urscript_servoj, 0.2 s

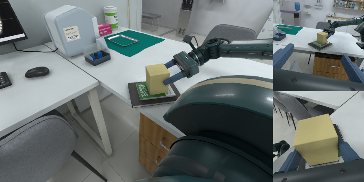R joints 64 122 -83 107 -14 62 -98, 301 -456 875, 54 69 -47, 79 -61 1, 75. L joints 30 38 -10 132 -70 62 -33, 341 63 1000, 5 -100 -7, -99 -4 -11, 110. Torso joints 223. Camera 86 -63 1160, 52 -57 -64, -74 -67 0
servoj([1.1099, 2.1276, -1.4443, 1.8588, -0.2387, 1.0880, -1.7027]) # right
rq_move(81) # right
servoj([0.5185, 0.6591, -0.1735, 2.3036, -1.2193, 1.0745, -0.5690]) # left
rq_move(0) # left
set_torso([0.223])

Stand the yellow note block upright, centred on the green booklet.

servoj([1.1012, 2.1298, -1.4383, 1.8687, -0.2552, 1.0717, -1.6964]) # right
rq_move(105) # right
servoj([0.5210, 0.6586, -0.1747, 2.3026, -1.2198, 1.0747, -0.5674]) # left
